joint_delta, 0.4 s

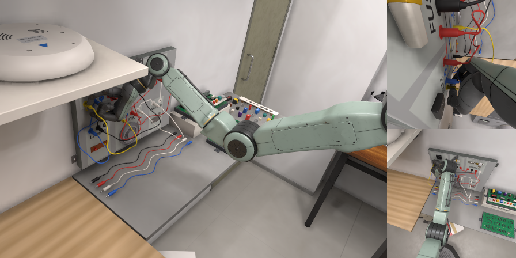R joints -43 47 71 38 -84 142, 551 657 289, -2 100 -6, -9 -6 -99, 0, tips 18 44 128, 24 67 132, 8 54 76, -14 52 67. Torso joints 732. Base. Camera -302 610 790, 78 -29 -55, -26 -96 13

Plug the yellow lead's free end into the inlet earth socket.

R501507484501507492500t508523486i505475482m500500501r500499501 B500500500
